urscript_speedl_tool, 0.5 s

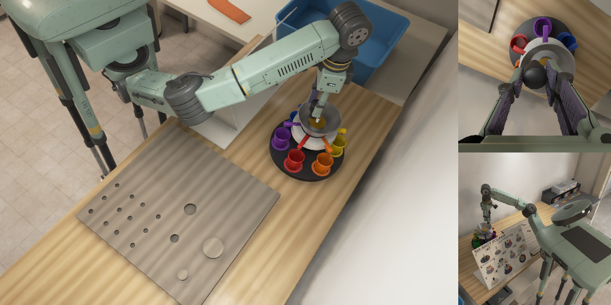R 254 695 580, 0 100 0, 16 0 99, 32. Base. Camera 1826, 3 85 53, 100 -4 0

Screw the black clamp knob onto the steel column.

speedl(in_tool([-0.040, 0.044, 0.051, 0.00, 0.00, -0.09]), a=5)
rq_move(204)
set_base([0.000, 0.000, 0.000])
